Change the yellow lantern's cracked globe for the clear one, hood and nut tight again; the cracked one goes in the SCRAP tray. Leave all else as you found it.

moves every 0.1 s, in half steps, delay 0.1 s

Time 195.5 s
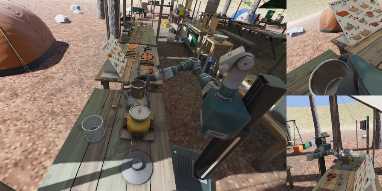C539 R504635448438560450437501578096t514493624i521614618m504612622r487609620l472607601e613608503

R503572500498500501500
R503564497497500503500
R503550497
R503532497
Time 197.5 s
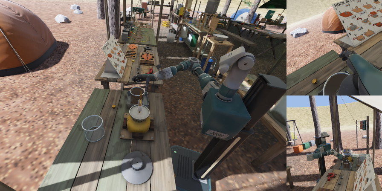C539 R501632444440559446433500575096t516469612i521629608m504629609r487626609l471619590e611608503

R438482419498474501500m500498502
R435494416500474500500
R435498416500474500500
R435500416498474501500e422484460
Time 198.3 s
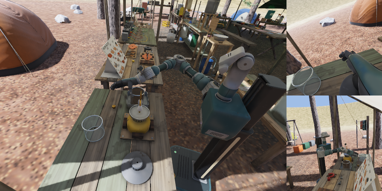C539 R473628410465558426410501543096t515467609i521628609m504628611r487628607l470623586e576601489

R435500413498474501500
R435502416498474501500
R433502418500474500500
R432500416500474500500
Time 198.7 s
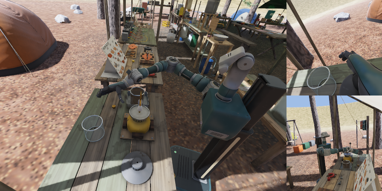C539 R458628392480558421403500524096t515467609i521627609m504628611r487628607l470623586e560600474

R434502415500474500500
R438512419498476501500
R443524426498478501500
R462540446498484501500
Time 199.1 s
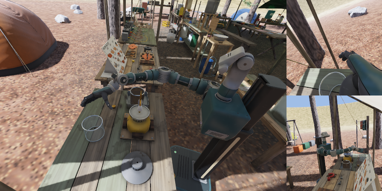C539 R444629375496557418400500505096t515467609i521627609m504628611r487628607l470623586e545611453

R481548467500490500500
R492532491
R500510497
R501500502
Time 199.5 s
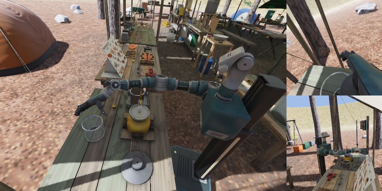C539 R439637369502557418400501498096t515467609i521627609m504628611r487628607l470623586e540618437

hold
hold
R507520499
R513542500
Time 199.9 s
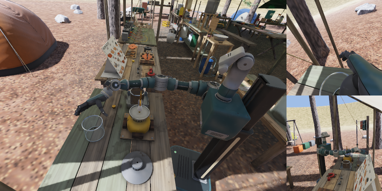C539 R439637369501557418400500499096t515467609i521627609m504628611r487628607l470623586e540619438

R511552501
R507550499
R504546499
R502540499
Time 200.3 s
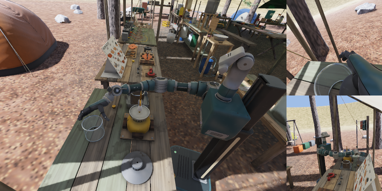C539 R441648369501557418400500499096t515467609i521627609m504628611r487628607l470623586e541624440

R502524499
hold
hold
hold
hold
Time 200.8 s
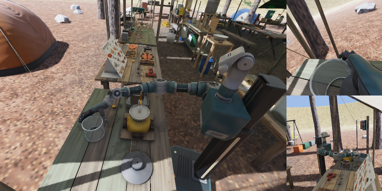C539 R441653369501557418400500499096t515467609i521627609m504628611r487628607l470623586e541628439

hold
R504500499
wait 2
R503498497
hold
Rt500504504i500494505m500495504r500494505l501495505
hold
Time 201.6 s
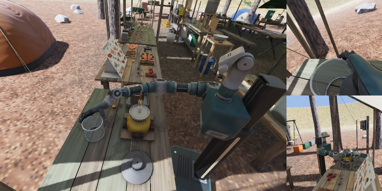C539 R441653369501557418400500499096t515467609i521627609m504628611r487628607l470623586e541628440

Rt500504504i500494505m500495504r500493505
Rt500503502i500494504m500495504r500493504l501498502
Ri500494504m500495504r500494504l501498502
Rt500502501i500494504m500495504r500495504l501498502
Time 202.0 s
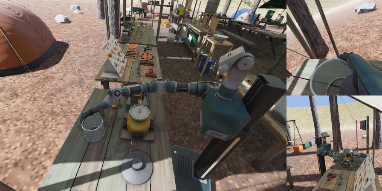C539 R441653369501557418400500499096t515471613i521620615m504622616r487620613l471618591e541628440

Rt500502501i501500500m500495503r500496503l500497503
Rt500502502i500501499m500494504r500494503l500497503
Rt500503502m500495503r500494503l500497503
Rt500504503m500495503r500495503l500496503
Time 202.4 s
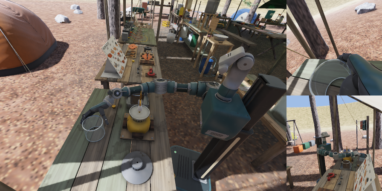C539 R441652369501557418400500499096t515474615i521618617m504615620r487614618l472615594e541628440

Rt500505503m500499500r500496503l500495504
Rt500505503r500495502l500495504
Rt500505503r500494501l500495504
Rr500499500l500496503
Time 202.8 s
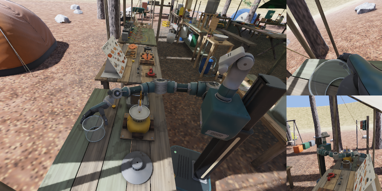C539 R441652369501557418400500499096t515479618i521618616m504613622r487608621l472610598e541628440

Rt500505503l500494504
Rt500506503l500494503
Rt500511503i500496502m500498501r500504498l500502498
Rt500520504i500491504m500495501
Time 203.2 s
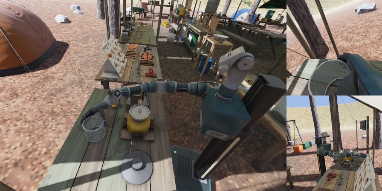C539 R441652369501557418400500499096t515483621i521618616m504613621r487608621l472603603e541628440

Rt500528504i500487505m500491502r501500500
Ri500489504m500489502r500497501
Ri500488504m500487502l500500501
Rr500496501
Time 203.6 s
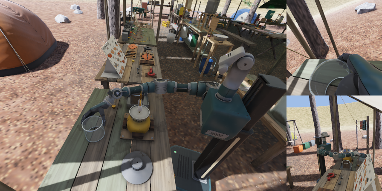C539 R441652369501557418400500499096t515492623i521614618m505612622r488610620l472608599e541628440

hold
Rt500522502r500498501
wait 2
R502488499
R502466499
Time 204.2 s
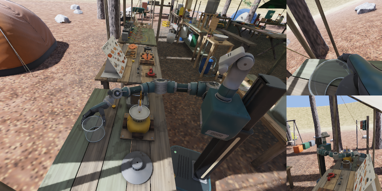C539 R441652369501557418400500499096t515491623i521613619m505611622r487609620l472607600e541628440

R502434499
R504408499
R504396499
R503392500
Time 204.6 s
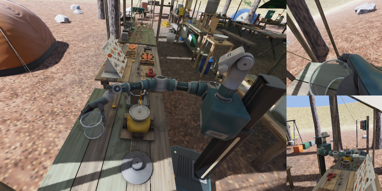C539 R441641369501557418400501499096t514491623i521613619m504611622r487609620l472607600e541621441

R504392499
R504394499
R511394501500502500500
R521394504500506500500
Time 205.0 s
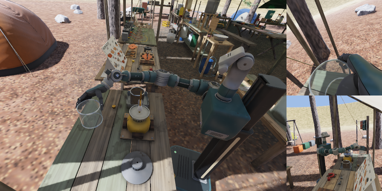C539 R441618370501557418400500499096t514491623i521613619m504611622r487609620l472607600e541608439

R535398508501510502500
R548404512500514503500t501522502i499491503e530432553
R565414517498520501500
R579426521500524500500
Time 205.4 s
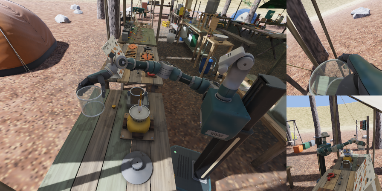C539 R447596371495557418400500506096t514492623i521613619m504611622r487609620l472607600e545594445

R588440524500526500500
R596452523500528500500
R600462522502530499500
R603468522502530499500
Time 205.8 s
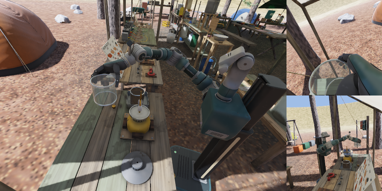C539 R465583377479557420403500525096t515492623i520613619m504612622r487609620l472607600e560576461

R604474524500530500500
R604476524499530498500
R603474522499532498500e576452518
R603474522502532499500e577454510
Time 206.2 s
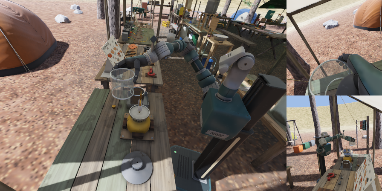C539 R487577382461557427412500547096t515492623i520613619m504612622r487609620l472607600e578563469

R593478520502528499500e567464507
R571488515502522499500t500521502m500488502r501497501e548476505
R543496509500514497500e528486503
R518500501
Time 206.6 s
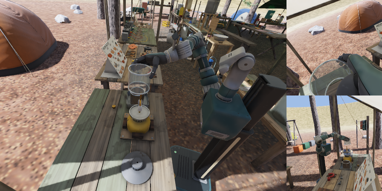C539 R506573387447557437423500564096t515492623i520613619m504612622r487609620l472607600e592555470

hold
R502498496
hold
R502512496t499521502m501487502r501498501
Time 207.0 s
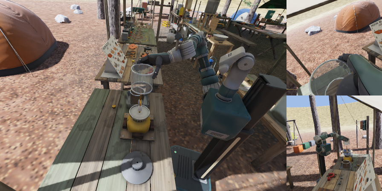C539 R508573387446557438425501566096t515492623i520613619m504612622r487609621l472607600e594554470

R501538494500500503500
R499562496
R499576496t499521502r500499500
R502584496e479518506
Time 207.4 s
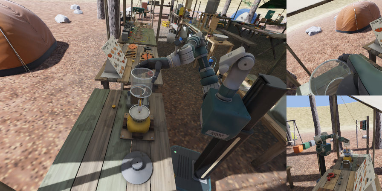C539 R508580387446556438425500566096t515492623i520613619m504612622r488609621l472607600e592555471

R503584495e478518505
R503584497i500490503r501497501e473522504
R502584499e465526505
R500580497e464528503
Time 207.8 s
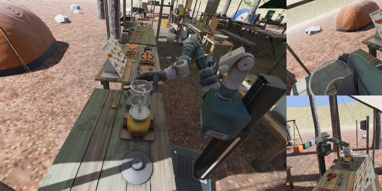C539 R508599387446557438425500566096t514492623i520613619m504612622r487609620l472607600e587560472

R502572496e464528500
R502552496e474522500
R503524497e488510502
R502504499500500500500
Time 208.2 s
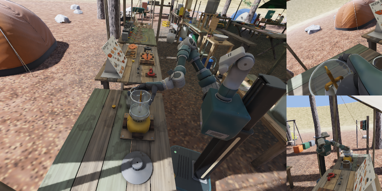C539 R507614387446557438425500566096t514492623i521613619m504612622r488609621l472607600e579565472

hold
R502498499
R502500499
R503506500
R501512502499500498500
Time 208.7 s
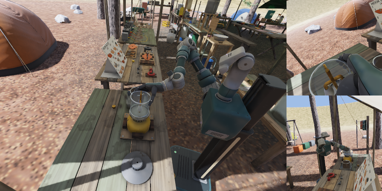C539 R508615387446557438425500566096t514492623i521613619m504612622r488609621l472607600e579565472

R500514500
R500512497
R502512496
R503508497
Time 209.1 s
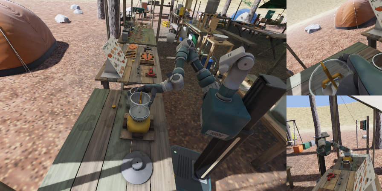C539 R507618387446557438425501566096t514492623i521613619m504612622r488609621l472607600e578567473

Rt501520503m501487503r500498501
hold
hold
Rt499516503i500494503m500491502r499500500
Rt500506501i500498501m500497501r500500499
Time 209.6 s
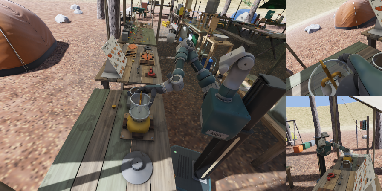C539 R508619387446557438425501566096t515490623i521612619m505611623r488608621l472607600e577568473

R500500497t499500500i500501499m500501499r500501499
R500496497t500499500i500501499m500502499r500502499l500501499
R500478497t500499500i500502498m500502498r500503499l500503498
R503452497t500499500i500503498m500503498r500503499e527476501
R503424497t500495499i500507495m500506496r500506497l500505496e541464500
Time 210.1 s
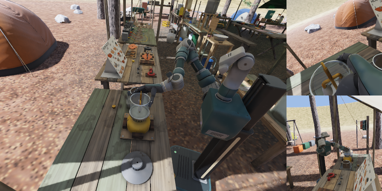C539 R507616387446557438425501566096t515488623i521614617m505613621r487611620l472609599e578567473

R502408493t500489494i500513491m499511492r500508494l500508493e543462496
R500408469500496500500t500483490i500512492m499511491r500512491l498512489e528464480
R500420443502492499500t501483488i500509494m499511490r500513490l498510491e505464462
R499450416503490500500t500488491m500507494r500509493e480468444
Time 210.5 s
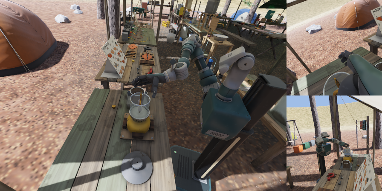C539 R508597383447556436424501565096t515475616i521627609m504624613r487621613l471618591e586559471

R499476400501488502500t500495495m500503498l499503496e465474431
R500494392500488500500m500499502e458480426
R500498392502488499500e458486423
R500500392502488499500l500501500e460490422
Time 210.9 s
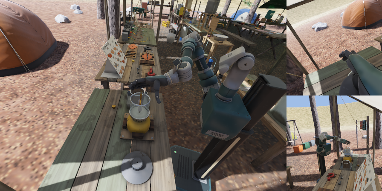C539 R507592362453558433418501558096t515467609i521629607m504628610r487628607l470622586e579553456

R500502392500486500500e464494421
R501504393500486500500
R501508393500488500500i500498502
R502526401501488502500
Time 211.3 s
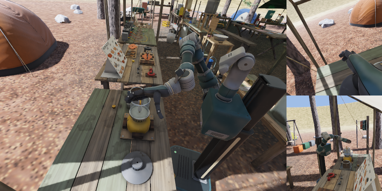C539 R506593339460559429413501550096t515466609i521629607m504628611r487628607l470622588e571551439

R501550412501490502500e443542438
R501574440500494500500e421578463
R499592467497496500500e415600484
R503600487e421612497
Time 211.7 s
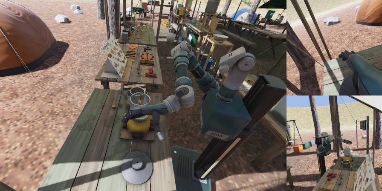C539 R505605323464559428410500544096t515466609i521627609m504628611r487628607l471621588e559560426

R505602496e432618501
R503604497e444616501
R502604499e453626499
R502604499e461638503
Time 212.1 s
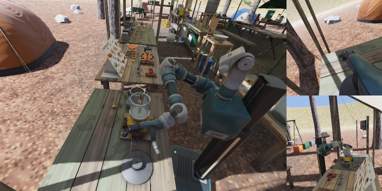C539 R505628322465559427410500543096t515466609i521627609m504628611r487628607l471621588e544584425

R503602500e474642503
R502590499498500501500e487632503
R502574499e498614504
R500542500e501564502
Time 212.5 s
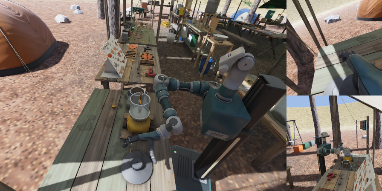C539 R506649322465559427410500543096t515466609i521627609m504628611r487628607l471621588e538613426

R501516502500502500500e501524502
Re500502500
hold
hold
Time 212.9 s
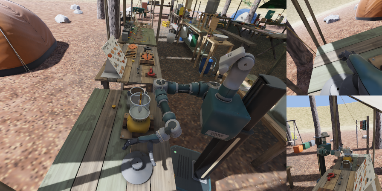C539 R506653322464559427410500544096t515466609i521627609m504628611r487628607l471621588e538621426

R502498499
hold
Ri500499501
Rt500504504i501494506m500497503r500491504l499500500
Rt502511509i502488510m501490508r500455508l501481514
Rt501517512i502482513m502485511r501422485l505440514
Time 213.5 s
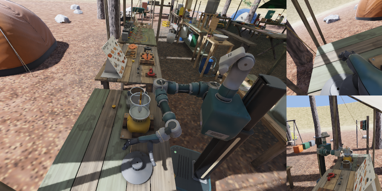C539 R506652322465559427410500544096t515467610i522626611m504627611r487626608l470621588e538621426

Rt500517510i502486509m502483511r502426463l508422486
Rt501512506i501489506m501487507r504457453l506439459
Rt499506503l504475456
Rl501497480
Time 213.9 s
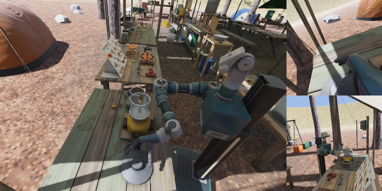C539 R506652322465559427410500544096t516485622i524609623m506609624r489543580l477542583e538621426

Rr500499496l501500494
R504508505t499507501i500492501m500494500r500500498l501500497e502518506
R507524512t500509501m500488500e506544513
R507536512t500508502i500493501e508558514
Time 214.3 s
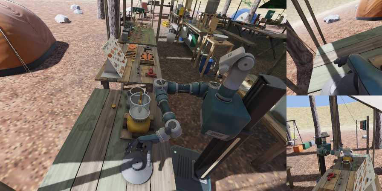C539 R506653322465559427410500544096t515488623i524604625m506605625r490540567l478539561e539622426

R505540506i500495500m501494500e509552511
R503542500m501498500e503516500
R503542497e496482495
R502530499t500500499e495472494
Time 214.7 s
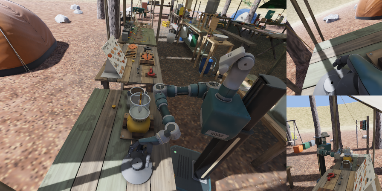C539 R507662324465559427410500544083t515497626i524595625m507595625r490540566l479539559e540631428

R502514499t500502499e497486497
Rt500502500i500498500m500498500e499494498
Rt500510501i499494501m499494500r500500498l500500498
Rt500502500i500499500m500499500r501500500l501500500
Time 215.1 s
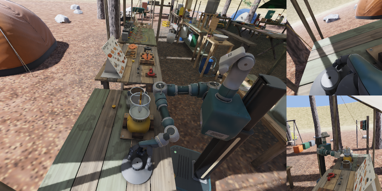C539 R507666324465559427410500544080t515499625i524594625m507594625r490540566l479539559e539628427

Rt500503499i500496500m500496500r500500501l500500501
Rm500495500r500500501l500500501
Rt500503500i500496500
Rt499505500i500495500m500495500
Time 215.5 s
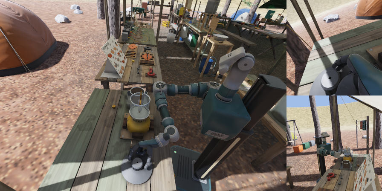C539 R507666324465559427410500544071t516503624i524589625m506589625r490540566l479539560e539627427

Rt499506500m500495500
Ri500496500m500495500
Rt500504500i500495500m500495500
Rt500505500i500495500m500495500
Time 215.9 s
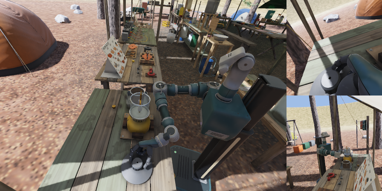C539 R507666324465559427410500544060t515508624i524585625m506583625r490540566l478539560e539627427

Rt500505500i500495500m500495500
Rt500504500i500495500m500501500
Rt500499500i500495500
Rt500505500i500498500m500497500
Rt501519498i499492499m500490499r500500498l501500498
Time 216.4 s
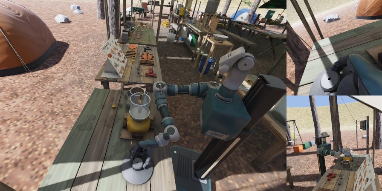C539 R507666324465559427410500544053t515512624i524579626m506580625r490540566l478539560e539627427

Rt502532493i499486497m500484496r500500497
R500486500t503535491i498483496m499484495l501500497e501504504
R501462502t503536490i498481496m499482494r500500497e503516510
R501432502m499482495r500500497l501500498e502506509
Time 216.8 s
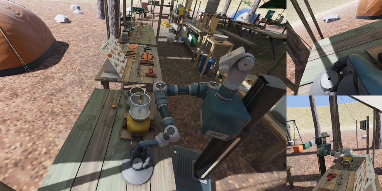C539 R507665324465559427410500544048t514515624i524578625m506578625r490540564l479539558e539628427

R503406500l500500498e497474505
R503392500r500500497l500500498e494446502
R503390500
R502390499r500501497l500501498
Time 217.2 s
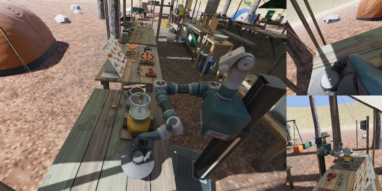C539 R507647324465559427410500544047t514515624i523578625m505577625r490540561l479539555e539623428

R502390499e512332506
R502390499500498500500e529298507
R504384502r500501498l500501498e548318508
R504386502e555356504
